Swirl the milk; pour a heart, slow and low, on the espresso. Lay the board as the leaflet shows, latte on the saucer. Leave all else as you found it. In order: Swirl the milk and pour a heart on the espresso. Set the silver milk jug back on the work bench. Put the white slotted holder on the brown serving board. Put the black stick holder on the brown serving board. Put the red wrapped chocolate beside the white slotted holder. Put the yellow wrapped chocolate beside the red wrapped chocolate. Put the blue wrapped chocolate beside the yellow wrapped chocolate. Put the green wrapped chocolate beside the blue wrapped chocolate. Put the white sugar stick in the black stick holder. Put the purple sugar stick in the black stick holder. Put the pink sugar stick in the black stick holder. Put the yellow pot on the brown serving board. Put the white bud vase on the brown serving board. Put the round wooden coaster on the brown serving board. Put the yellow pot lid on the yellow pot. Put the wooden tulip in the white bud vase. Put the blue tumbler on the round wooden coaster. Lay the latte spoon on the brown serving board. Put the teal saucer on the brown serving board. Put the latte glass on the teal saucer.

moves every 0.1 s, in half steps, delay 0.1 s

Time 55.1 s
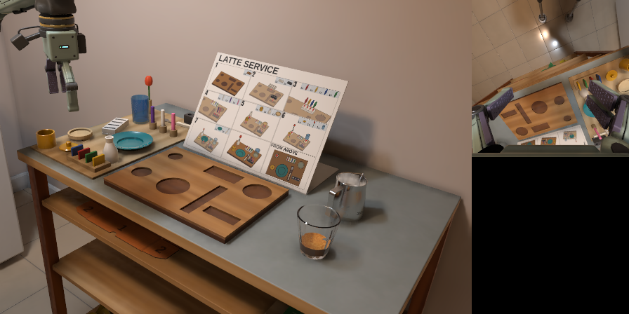C525 R415573468500600500449500586120e347542519

hold
B501499501
B503495503
B506491506
B510486509
B513481513
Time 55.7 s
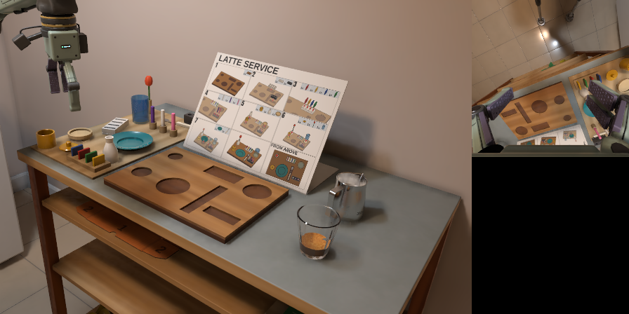C525 R417573468500600500448500585120e348542519

B516476516
B518472518
B521469520
B524466523
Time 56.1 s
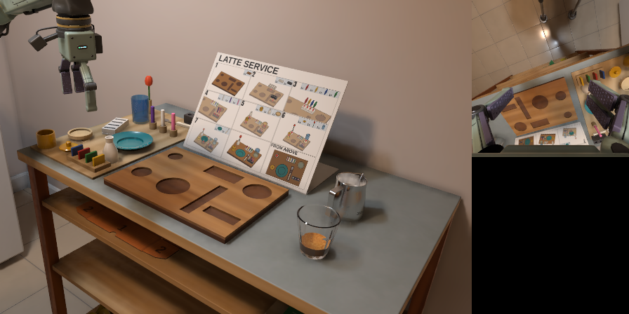C525 R424573469500600500445500583120e353542517

B526463526
B527461527
B529459528
B530457529
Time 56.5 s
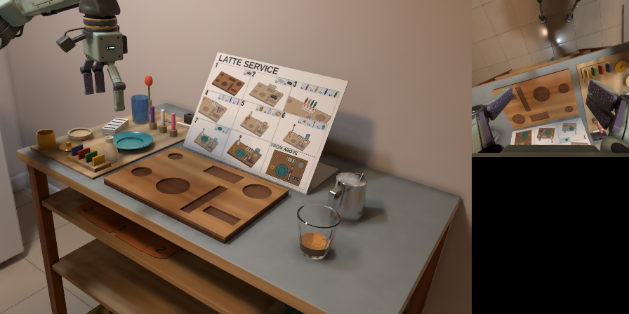C525 R437573472500600500439500579120e362542514

B531455530
B531455530
B532455530
B531457530
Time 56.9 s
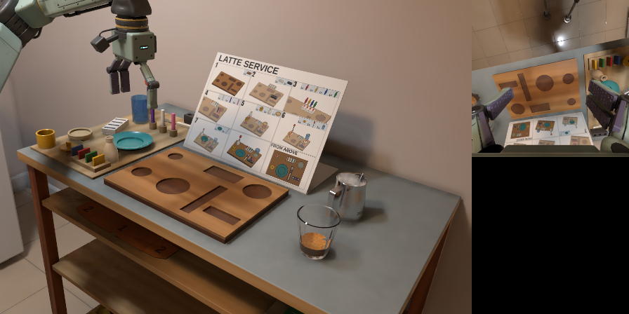C525 R451573476500600500432500573120e374542512

B530458529
B529458529
B528460527
B526462525
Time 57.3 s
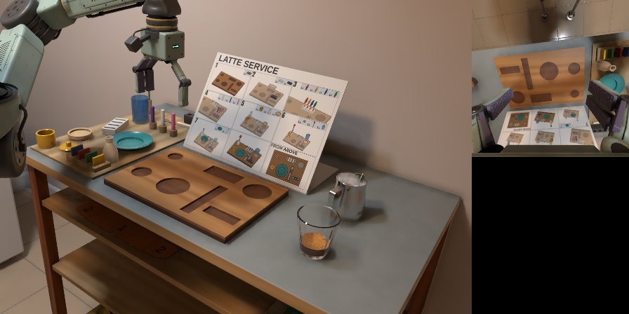C525 R465573482500600500426500567120e385542510

B523466522
B521469521
B519473519
B515478515
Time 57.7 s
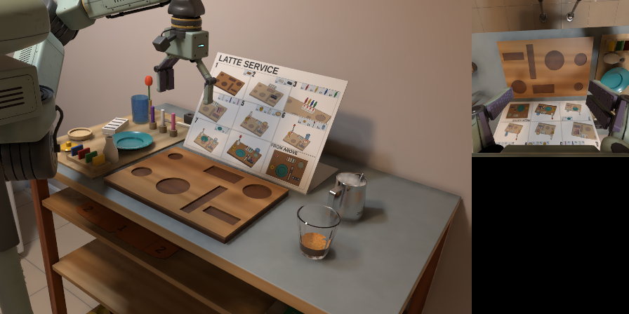C525 R477573486500600500422500562120e394542510

B512482512
B509486509
B506490506
B503495503
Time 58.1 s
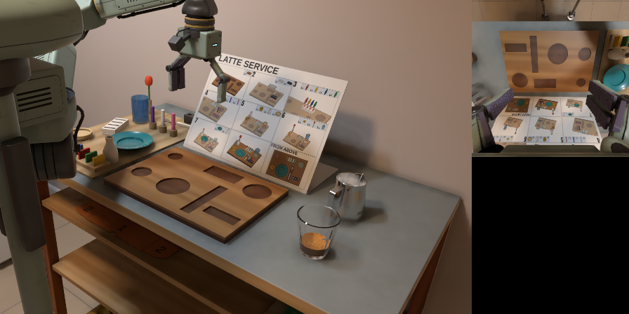C525 R483573490500600500419500559120e399542510

hold
hold
R514496497
R534494491
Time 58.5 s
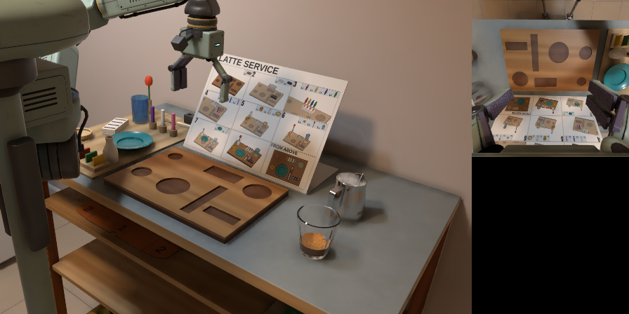C525 R483573490500600500419500559120e400542510

R564498483504502498500
R590504477508504493478e583488502
R613512472511504491500e607502507
R621518470513504491500e618518508
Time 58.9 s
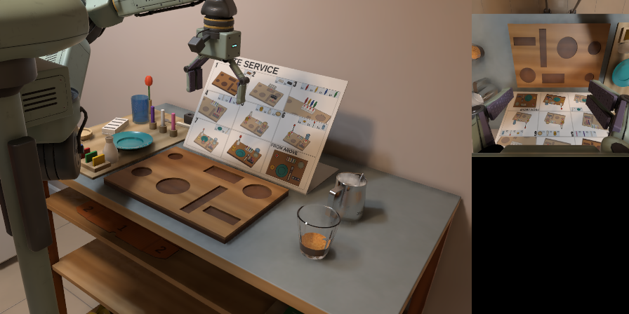C525 R495573487502600502420500560120e412539510

R625522470516506487500
R623526471516508484500e603506484
R621528470516508484500e604524486
R622534469516508484500e602528482
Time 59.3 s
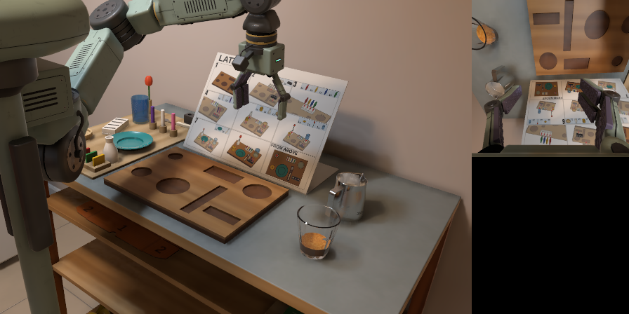C525 R521577481509599512422499563098e435541509

R621540470516508484500e593518474
R619544471518508483500e587520470
R616550470515508482500e590544473
R611558473512506484500e583550472
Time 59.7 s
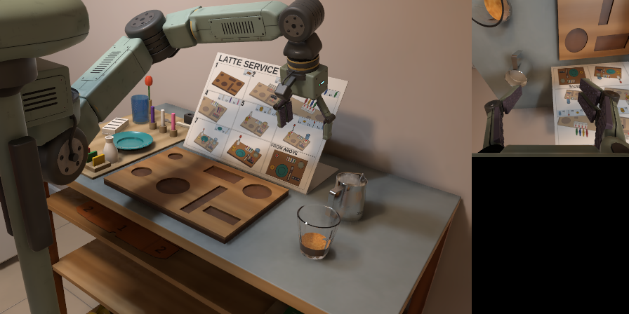C525 R546585475520595523426499567098e456545504

R601566476511506487500e575544470
R586566478510504490500
R562554484
R535538492
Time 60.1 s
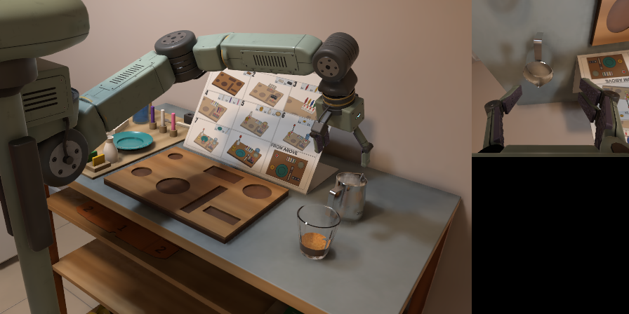C525 R566597470528591530428499570098e472554497

R514520497
hold
R502500499
hold
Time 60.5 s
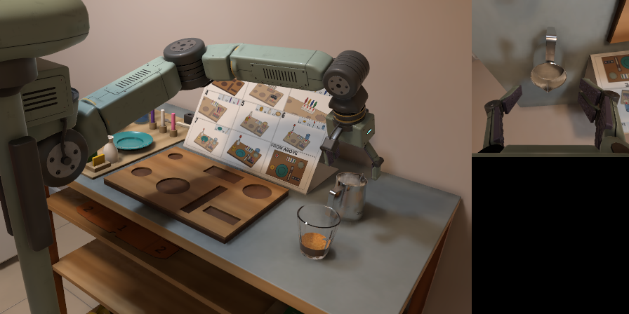C525 R571602469529591530428500570098e475557496

R500502500
R500510500499504498500
R502522499499506498494
R502538499502506499500
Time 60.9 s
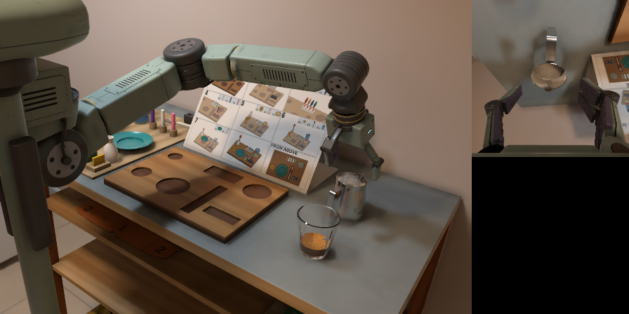C525 R571603469530591530429500571098e475557496

R501552497502504499500
R501562497500502500500
R500562500
R500550500
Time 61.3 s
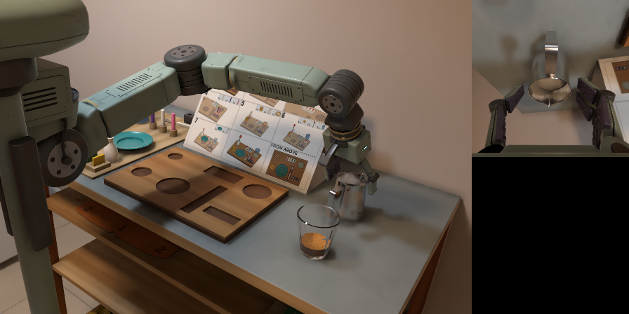C525 R571613468531590529431500573092e475562498

R500536500
R499520498
hold
R500502500
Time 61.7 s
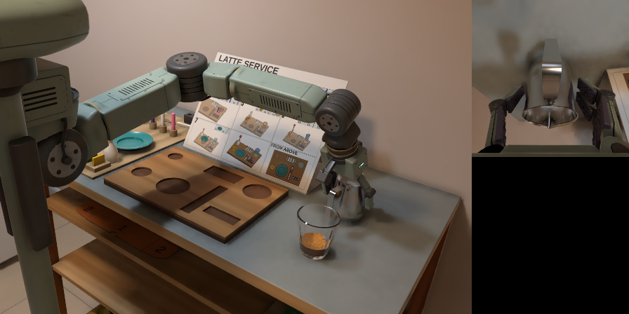C525 R571621468531590529431500573092e476565499

hold
R500500500500500500470
hold
hold
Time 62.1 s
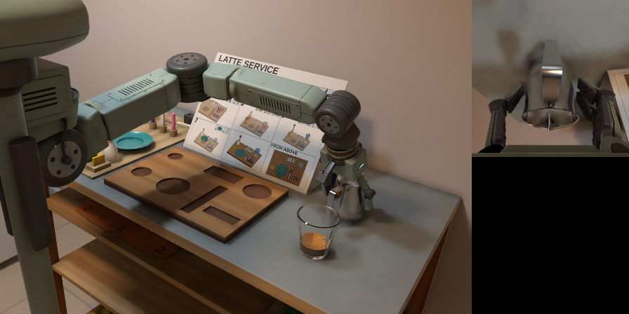C525 R571621468531590529431500573091e476565499

hold
hold
hold
hold
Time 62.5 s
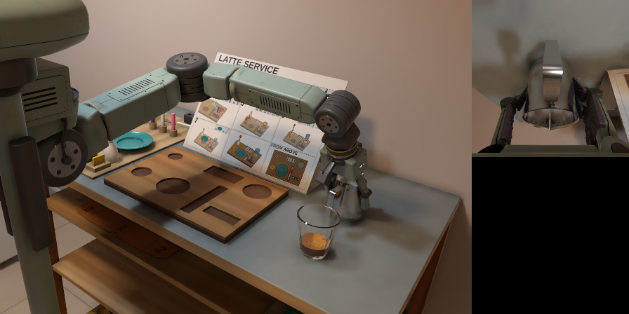C525 R571621468531590529431500573073e476565499

hold
hold
hold
R500492500
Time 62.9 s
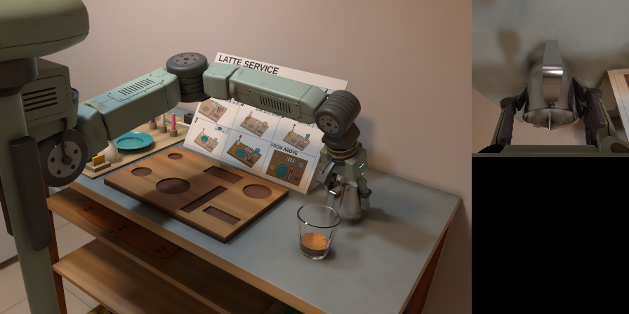C525 R571621468531590529431500573073e476565499

R500482500
R500462500
R500446500
R500442500
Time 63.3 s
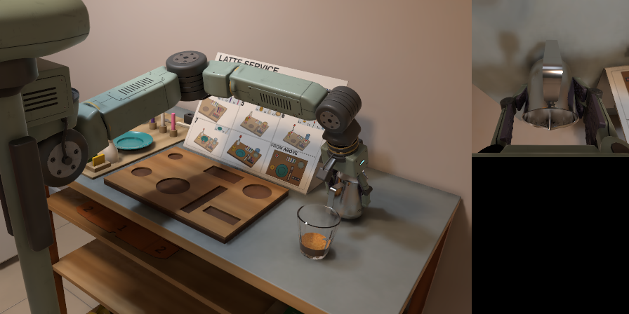C525 R571618468531591529431500573073e475564498

R500452500
R501472506
R498488513
R482498512
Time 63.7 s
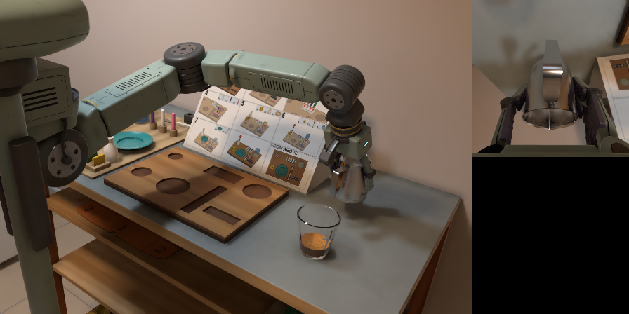C525 R571609469531590529431500573073e475559497

R468498504
R467498482e486502512
R481498458
R514500451500500500500
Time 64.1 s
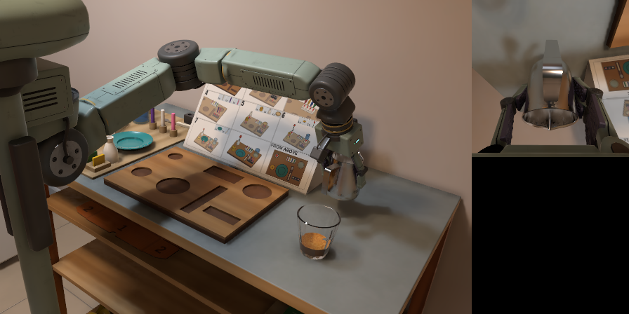C525 R566609469532590529431501573073e471559500

R544498464
R556498494
R553498521
R532496546
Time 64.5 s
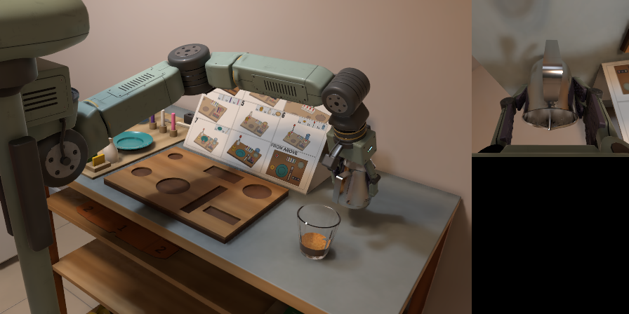C525 R573609462531591529431500573073e479560494

R510496559
R475496555
R454496537
R442496507
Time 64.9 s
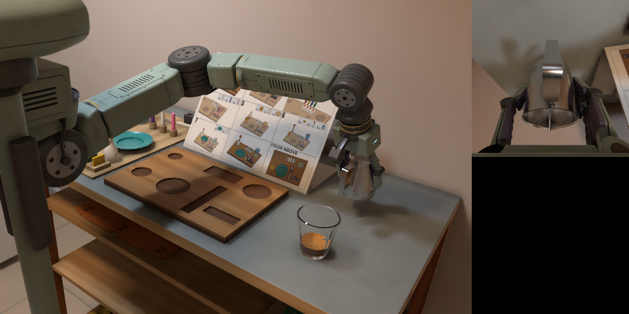C525 R576609473531590529431501573073e476561496

R444498478
R465498453
R490498441
R524498444
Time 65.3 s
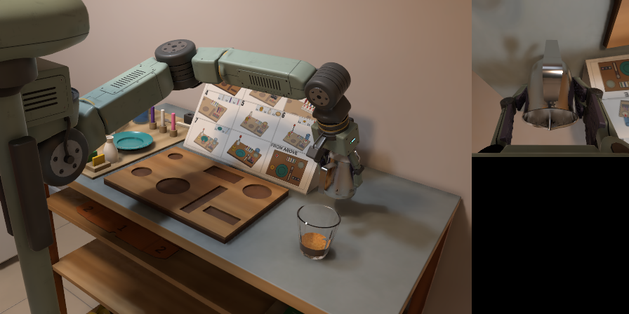C525 R565609470532590529432501573073e470559501

R546498463
R557498491
R553498521
R533498548
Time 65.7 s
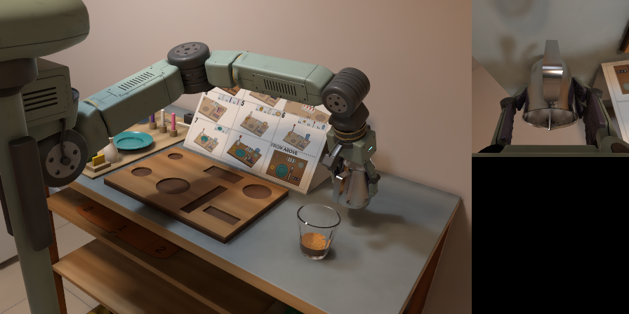C525 R573609462531590529431500573073e478559494

R508498560
R475498555e465506535
R454496537
R442496507
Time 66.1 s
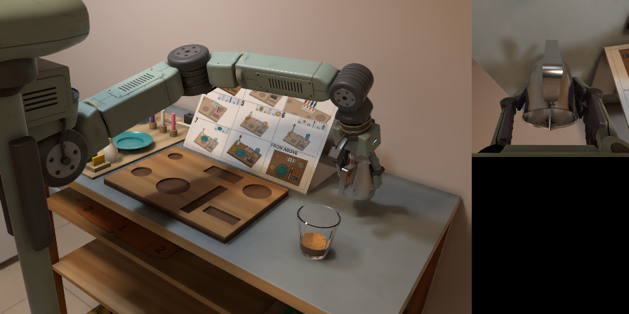C525 R576609473532590529431501573073e476560496

R444496478
R465498453
R491498439
R522498444
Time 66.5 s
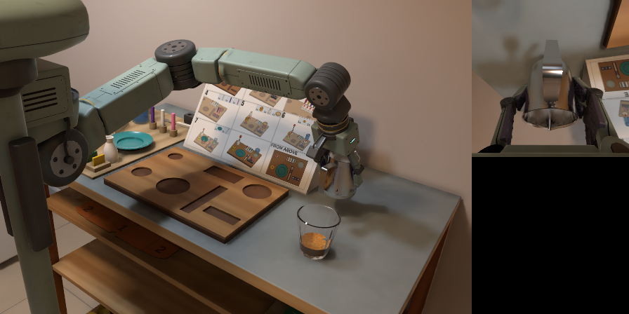C525 R565609470532590529432501573073e470559501

R545498461
R556498494
R554498523
R535498547
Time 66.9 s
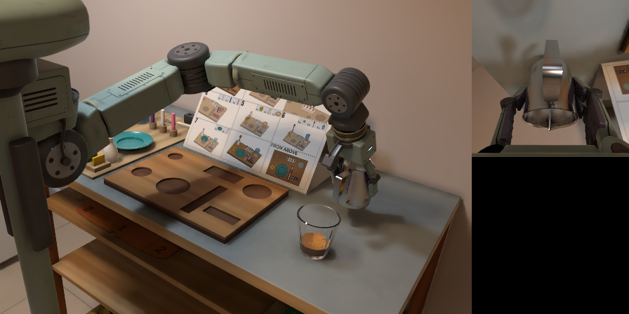C525 R573609462531590529431500573073e478559494

R509498557
R475498555
R452496538
R442496507
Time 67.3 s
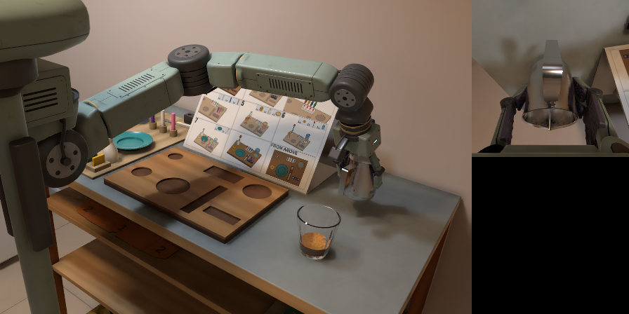C525 R576609473532590529431501573073e476560496

R446496477e473498522
R465498453e496498502
R490500441
R522498444
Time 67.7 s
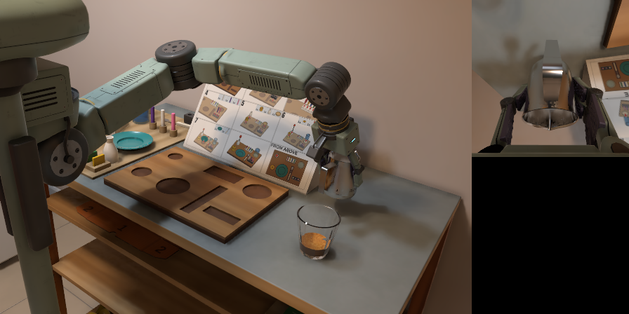C525 R565609470532590529432501573073e470559501

R547496460
R558498493
R553500521
R535498547
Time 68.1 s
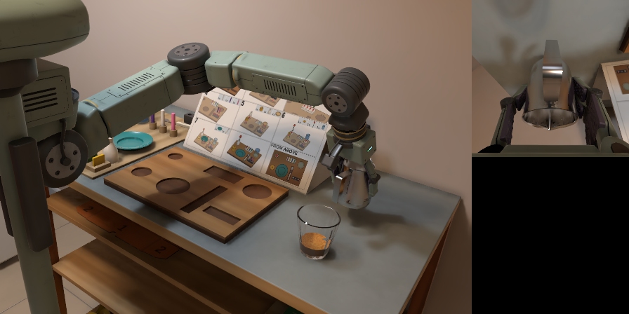C525 R573609462531591529431500573073e478559494

R507496558
R475496555
R452496538
R444496506
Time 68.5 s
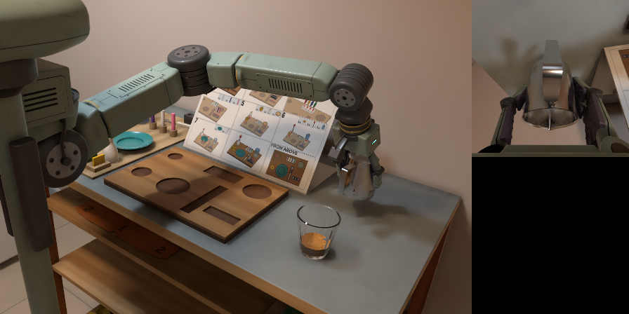C525 R575609473532590529431501573073e476560496

R444498478
R464498451
R489498440
R524498444
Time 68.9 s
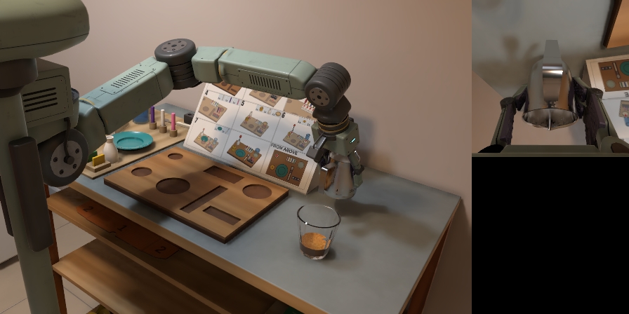C525 R565609470532590529431501573073e470558501

R546498463
R556498494
R553498521
R528498542
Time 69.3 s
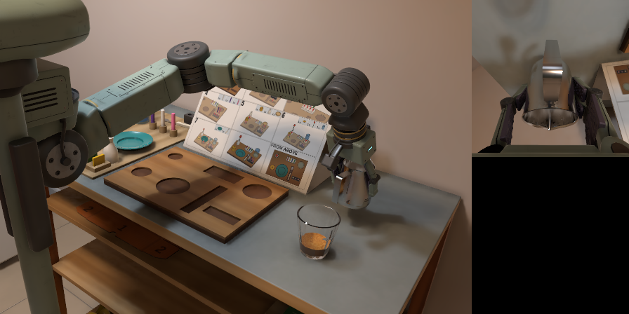C525 R573609462531591529431500573073e478558494

R499498548
R473496533e471504530
R464496509
R475498488
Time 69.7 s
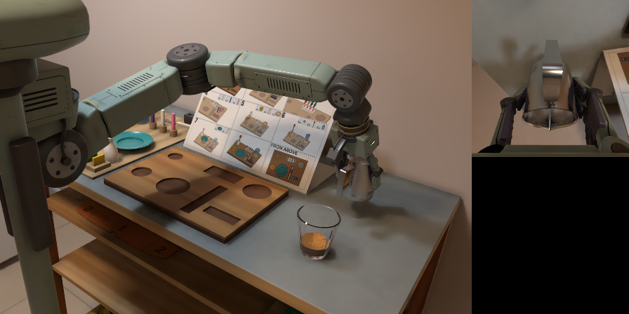C525 R574609471532590529431501573073e476560496

R489494483
R496482484
R495466487498500501500
R486450478496500505500
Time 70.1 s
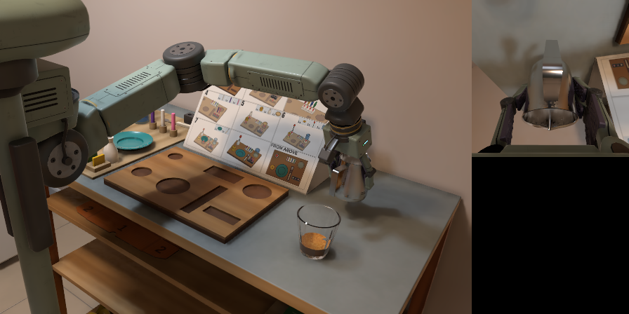C525 R571608468532590529431501573073e475559497

R473442464493500508500
R462442448491498509500
R455448440489496513500
R452458433485496515500
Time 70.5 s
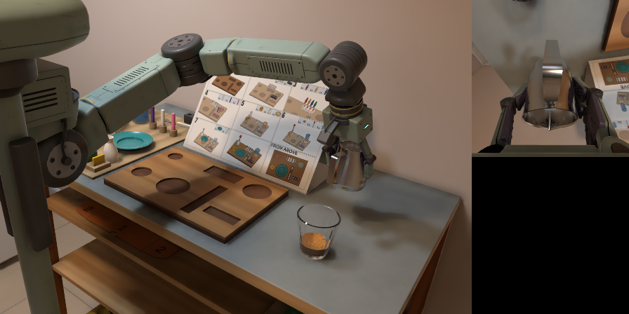C525 R566597461527593525431501572073e475554495

R451466431485498515500
R447474429484498516500
R449480432484496516500
R467488457491498512500
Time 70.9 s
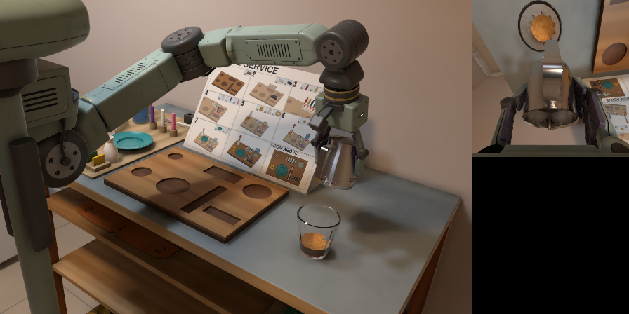C525 R556590447517597516430501571073e476550492

R489496483
hold
R500500500
hold
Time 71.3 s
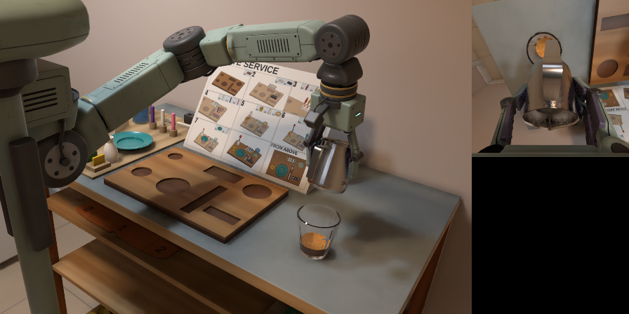C525 R552589441512599512429500570073e477550490

R485496481495498503500
R464496451488496511500
R447500429484496516500
R444510424484496516500
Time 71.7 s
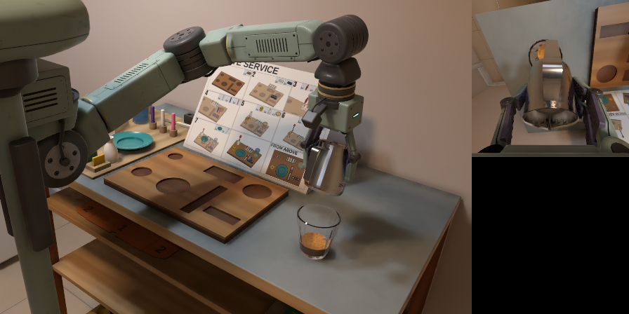C525 R548589437509599508428501569073e477550490

R450522430485498515500
R453536435486498512500
R461548446490498510500
R472552463490498508500
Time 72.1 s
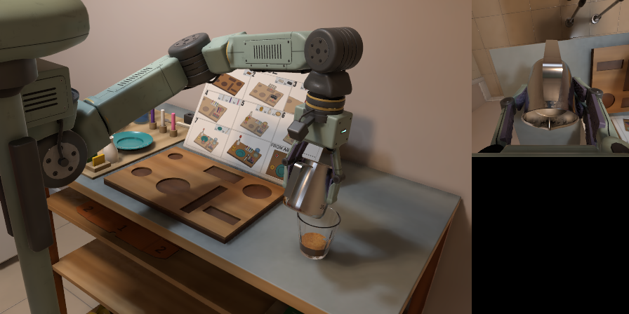C525 R538593422498600497426500568073e480553489

R485544481494500506500
R492534490
R495518496
hold
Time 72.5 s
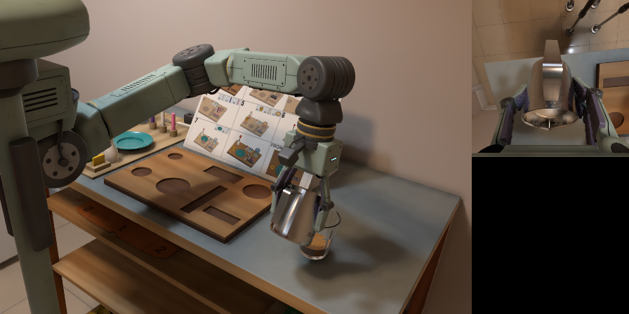C525 R534603417494600493426500567073e482559490

R500498500
hold
hold
hold
